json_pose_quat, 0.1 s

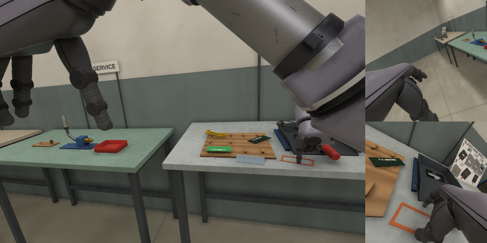R 327 -440 6, 8 -1 -100, -15 -99 0, 33, tips 15 13 124, 23 78 126, 5 43 74, -11 40 66, -27 38 59. L 574 244 331, 23 -8 -97, -87 -46 -17, 96, tips 15 12 123, 26 -105 124, 5 -106 125, -16 -106 122, -40 -102 103. Base. Camera 321 342 371, 55 -79 -26, -83 -55 -10
{"right": {"position": [0.327, -0.440, 0.006], "rotation": [0.002, 0.996, -0.077, 0.038], "gripper": 0.033, "thumb": [0.015, 0.013, 0.124], "index": [0.023, 0.078, 0.126], "middle": [0.005, 0.043, 0.074], "ring": [-0.011, 0.040, 0.066], "little": [-0.027, 0.038, 0.059]}, "left": {"position": [0.574, 0.244, 0.331], "rotation": [0.028, -0.847, 0.518, -0.119], "gripper": 0.096, "thumb": [0.015, 0.012, 0.123], "index": [0.026, -0.105, 0.124], "middle": [0.005, -0.106, 0.125], "ring": [-0.016, -0.106, 0.122], "little": [-0.040, -0.102, 0.103]}, "base": [0.000, 0.000, 0.000]}

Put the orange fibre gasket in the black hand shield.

{"right": {"position": [0.327, -0.439, 0.006], "rotation": [0.003, 0.996, -0.076, 0.038], "gripper": 0.035, "thumb": [0.015, 0.011, 0.124], "index": [0.024, 0.078, 0.126], "ring": [-0.012, 0.040, 0.065], "little": [-0.027, 0.037, 0.059]}, "left": {"position": [0.574, 0.244, 0.332]}}
